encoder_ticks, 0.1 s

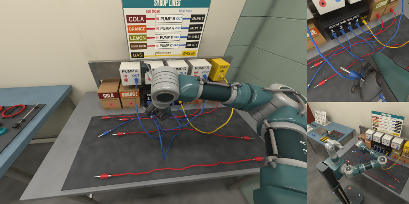R joints 92 41 -77 126 78 -98 147, 453 -26 212, 7 55 -83, 54 -72 -43, 5, tips 18 33 107, 18 59 109, 7 46 61, -10 44 55, -22 42 50. Torso joints 597. Base. Head -6 41. Camera 136 -11 566, 75 -8 -66, -10 -99 0
3097,2516,1174,3484,2931,931,3726,5,18,33,107,18,59,109,7,46,61,-10,44,55,-22,42,50,597,0,0,2048,1980,2514

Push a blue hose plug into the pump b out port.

3094,2547,1191,3434,2962,921,3748,0,18,44,101,21,47,102,7,45,62,-10,44,56,-21,42,51,597,0,0,2048,1981,2515
